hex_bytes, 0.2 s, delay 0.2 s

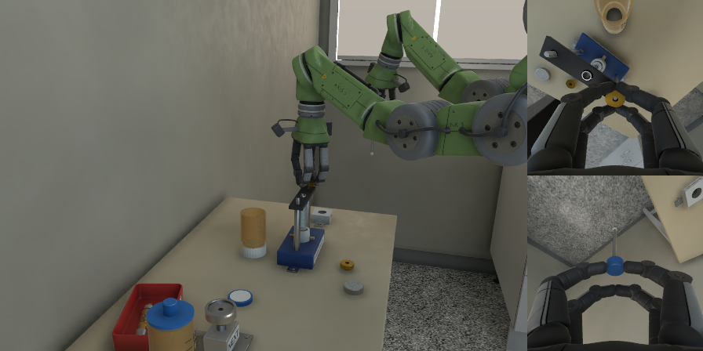R 303 269 1385, -20 94 28, -82 0 -57, 17, tips 18 -16 131, 18 17 131, -18 5 130, -18 -6 130. L 103 360 1061, -1 100 -1, -30 1 95, 0, tips 19 8 145, 18 -8 145, -18 -6 144, -18 7 145. Base. Camera 519, 0 31 95, 100 0 0

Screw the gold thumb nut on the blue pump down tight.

800800800800800800FA88008008008008008008008008008008008008017FF7FB8007FD86EFA880089F83480073284D80073284E8008D484E800800800
